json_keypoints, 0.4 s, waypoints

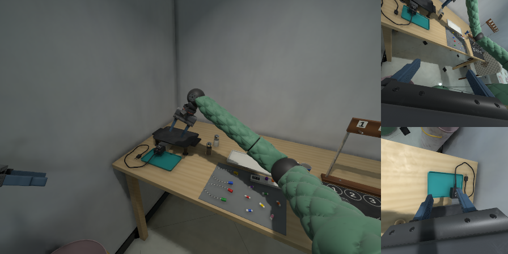R 897 -249 1013, 10 47 -88, 45 76 46, 56. L 616 222 1110, 13 -84 -52, -81 -39 44, 110. Camera 148 -32 1449, 83 -32 -46, -36 -93 0
{"right": {"points": [885.5, -304.9, 1118.4, 880.1, -277.5, 995.7, 914.5, -219.6, 1030.5]}, "left": {"points": [600.3, 323.4, 1172.6, 563.3, 196.5, 1138.7, 668.1, 247.8, 1081.5]}}

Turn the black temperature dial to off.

{"right": {"points": [970.7, -233.7, 1081.8, 967.8, -239.7, 956.1, 975.6, -166.8, 975.3]}, "left": {"points": [599.9, 323.9, 1172.7, 563.0, 197.0, 1138.7, 667.9, 248.4, 1081.6]}}
